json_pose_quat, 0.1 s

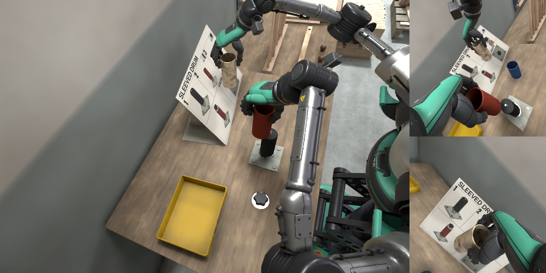R 633 -181 267, -1 1 -100, 94 34 0, 48, tips 15 14 124, 21 78 126, 4 77 126, -12 70 122, -28 72 109. L 455 10 283, 1 1 -100, -89 45 0, 49, tips 15 -16 124, 21 -80 125, 4 -79 125, -13 -74 122, -28 -75 109. Base. Camera 382 411 775, 33 -46 -82, -90 -40 -14
{"right": {"position": [0.633, -0.181, 0.267], "rotation": [0.004, -0.576, -0.817, -0.001], "gripper": 0.048, "thumb": [0.015, 0.014, 0.124], "index": [0.021, 0.078, 0.126], "middle": [0.004, 0.077, 0.126], "ring": [-0.012, 0.070, 0.122], "little": [-0.028, 0.072, 0.109]}, "left": {"position": [0.455, 0.010, 0.283], "rotation": [0.007, -0.522, 0.853, 0.001], "gripper": 0.049, "thumb": [0.015, -0.016, 0.124], "index": [0.021, -0.080, 0.125], "middle": [0.004, -0.079, 0.125], "ring": [-0.013, -0.074, 0.122], "little": [-0.028, -0.075, 0.109]}, "base": [0.000, 0.000, 0.000]}

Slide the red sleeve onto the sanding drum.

{"right": {"gripper": 0.033, "thumb": [0.016, 0.036, 0.120], "index": [0.020, 0.065, 0.123], "middle": [0.004, 0.068, 0.124]}, "left": {"position": [0.435, -0.013, 0.282], "rotation": [0.001, -0.501, 0.865, 0.000], "gripper": 0.034, "thumb": [0.015, -0.032, 0.122], "index": [0.021, -0.069, 0.124], "middle": [0.004, -0.073, 0.124]}}
